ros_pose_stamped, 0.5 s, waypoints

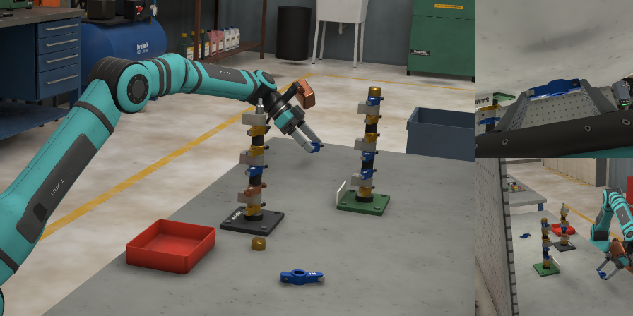R 269 1035 68, 73 22 -64, -29 96 -1, 82. Camera 1331 -882 615, -55 79 -26, 81 58 5
pose: {position: {x: 0.2693, y: 1.0351, z: 0.0682}, orientation: {x: -0.134, y: 0.897, z: 0.060, w: 0.418}}
gripper: {position: 0.0821}

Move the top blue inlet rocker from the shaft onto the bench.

pose: {position: {x: 0.2643, y: 1.0539, z: 0.0188}, orientation: {x: -0.135, y: 0.896, z: 0.062, w: 0.419}}
gripper: {position: 0.0723}
